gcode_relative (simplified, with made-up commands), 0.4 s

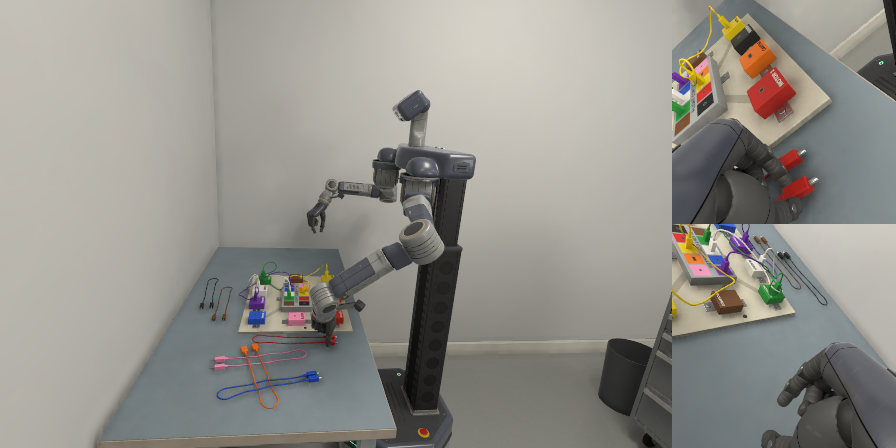R 360 -370 964, -8 11 -99, 82 57 0, 13, tips 15 27 124, 15 67 125, 6 44 74, -10 40 66, -21 39 60. L 370 346 817, -3 0 -100, 8 100 0, 0, tips 15 -36 124, 16 -59 126, 7 -44 71, -10 -40 63, -21 -39 56. Base. Camera 499 1340 1485, -13 -95 -27, -99 12 5

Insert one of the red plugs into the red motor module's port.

T1 G91 G1 X0.1 Y0.5 Z0.1 A0.0 B0.0 C0.0 S13.3
T2 G91 G1 X33.6 Y-27.5 Z46.7 A-1.2 B-9.9 C1.0 S0.0
T2 M100 (middle) -0.2 -0.1 -2.6
T2 M100 (ring) 0.1 0.1 -2.5
T2 M100 (little) -0.6 0.0 -1.5
